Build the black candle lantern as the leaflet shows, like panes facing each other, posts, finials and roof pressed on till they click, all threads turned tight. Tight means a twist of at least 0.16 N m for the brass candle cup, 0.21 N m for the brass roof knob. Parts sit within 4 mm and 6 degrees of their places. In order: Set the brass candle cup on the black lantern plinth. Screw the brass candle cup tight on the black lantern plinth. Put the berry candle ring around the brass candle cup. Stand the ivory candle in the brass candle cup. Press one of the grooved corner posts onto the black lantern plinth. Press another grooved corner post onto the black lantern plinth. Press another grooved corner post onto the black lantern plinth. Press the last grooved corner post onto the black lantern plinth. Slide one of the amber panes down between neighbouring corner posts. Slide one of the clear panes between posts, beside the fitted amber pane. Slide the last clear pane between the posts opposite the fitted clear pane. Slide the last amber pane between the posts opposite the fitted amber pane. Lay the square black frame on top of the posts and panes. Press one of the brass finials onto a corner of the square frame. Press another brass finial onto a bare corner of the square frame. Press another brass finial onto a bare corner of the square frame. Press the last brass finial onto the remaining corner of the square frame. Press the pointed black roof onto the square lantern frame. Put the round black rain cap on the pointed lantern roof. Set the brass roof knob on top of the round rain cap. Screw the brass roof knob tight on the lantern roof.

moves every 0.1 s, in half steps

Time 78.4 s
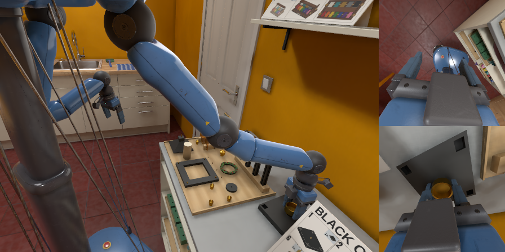C529 R602656381500600500478500598047e525574380 L407629494510598518585500448094e360592417

hold
hold
R497500500
R497502500500476500500
R500502500500436500500
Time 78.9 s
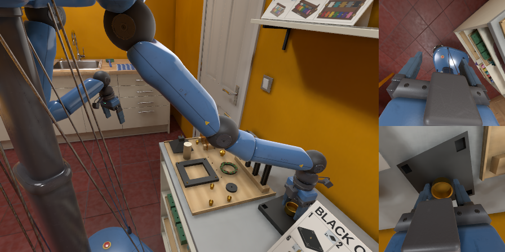C529 R602655381500600500476500597056e525574381 L407629494510598518585500448094e360592417

R500500500500408500500
R500498500500398500500
R498500499500398500500
R500500500500398500500
R500500500500398500500
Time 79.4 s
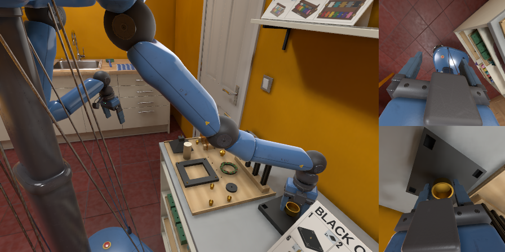C529 R602656381500600500409500542056e525574380 L407629494510598518585500448094e360592417

R500498500500398500500
R500500500500400500500
R500500500500400500500
R500498500500398500500
R497498500500398500500
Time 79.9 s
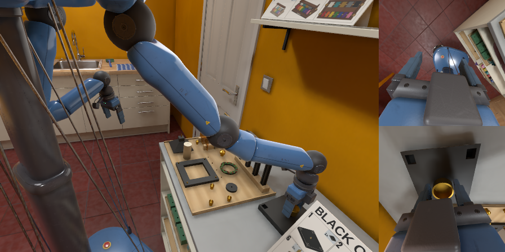C529 R602656381500600500419500441056e526573380 L407629494510598518585500448094e360592417

R497500500500398500500
R500500500500398500500
R500498500500398500500
R500500500500398500500
R500500500500398500500
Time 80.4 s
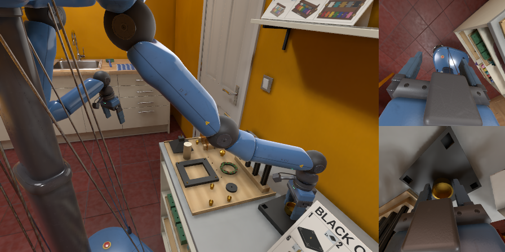C529 R602656381500600500494500400056e525574380 L407629494510598518585500448094e360592417

R500498500500398500500
R500500500500400500500
R500500500501400498500
R500498500501398498500
R498500499498398499500
